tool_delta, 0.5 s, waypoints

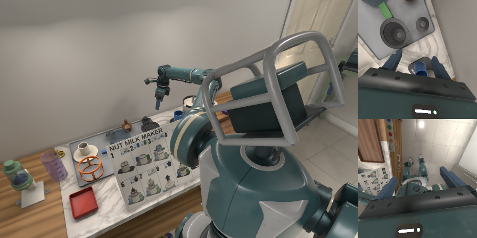R 486 315 501, 0 100 0, 75 0 -66, 110. L -112 690 1028, -20 98 3, 17 0 98, 76. Base. Camera 1734, 0 62 79, 100 0 0

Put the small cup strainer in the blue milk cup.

R500500500 L655410568494501524500
